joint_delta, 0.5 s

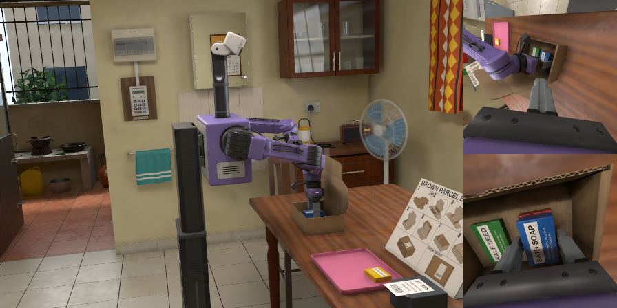R joints 76 -4 74 67 -73 -84 99, 462 95 796, 0 0 -100, 2 100 0, 63. L joints 75 83 100 108 -27 -82 38, 447 270 1006, -1 -70 -71, 1 71 -70, 0. Torso joints 782. Base. Camera -240 -1903 1476, 16 97 -18, 98 -17 -6

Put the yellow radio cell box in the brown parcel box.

R531515510537526477521504 L500500500501500500501500 B500500500
